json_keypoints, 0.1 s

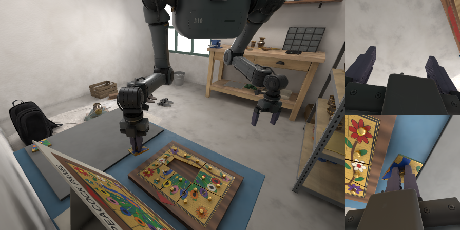R 335 -348 72, 0 -1 -100, -26 -97 1, 11. L 199 276 52, 0 0 -100, 0 -100 0, 94. Base. Camera 845 -269 496, -86 10 -49, 12 99 0
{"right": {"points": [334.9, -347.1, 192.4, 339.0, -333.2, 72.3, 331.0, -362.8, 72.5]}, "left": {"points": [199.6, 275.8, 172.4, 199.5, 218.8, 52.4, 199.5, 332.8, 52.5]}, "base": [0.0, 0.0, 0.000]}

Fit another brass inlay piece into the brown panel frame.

{"right": {"points": [355.7, -299.4, 192.4, 358.1, -289.5, 72.4, 353.1, -308.9, 72.4]}, "left": {"points": [199.8, 275.6, 172.5, 199.8, 218.6, 52.5, 199.8, 332.6, 52.5]}}
